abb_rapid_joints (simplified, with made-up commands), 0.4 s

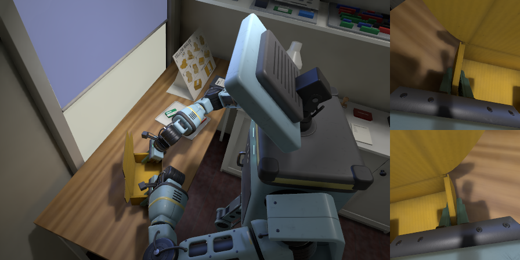R joints 53 37 -71 103 26 -65 55, 501 -142 25, 57 14 -81, 23 -97 -1, 9. L joints 73 18 -100 101 30 -87 105, 448 60 26, 54 13 -83, 23 -97 0, 15. Torso joints 519. Base. Camera 256 494 987, 3 -67 -74, -99 -14 8
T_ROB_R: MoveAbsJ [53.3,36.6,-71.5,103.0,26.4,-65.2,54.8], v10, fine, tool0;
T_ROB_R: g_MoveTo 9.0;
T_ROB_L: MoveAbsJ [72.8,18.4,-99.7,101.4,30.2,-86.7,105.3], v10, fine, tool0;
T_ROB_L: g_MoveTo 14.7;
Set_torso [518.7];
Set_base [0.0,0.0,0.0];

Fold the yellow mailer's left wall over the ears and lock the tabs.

T_ROB_R: MoveAbsJ [52.6,36.4,-71.8,102.1,25.4,-63.8,55.1], v30, fine, tool0;
T_ROB_R: g_MoveTo 6.2;
T_ROB_L: MoveAbsJ [72.9,18.5,-100.1,101.3,29.3,-86.5,105.2], v20, fine, tool0;
T_ROB_L: g_MoveTo 9.1;
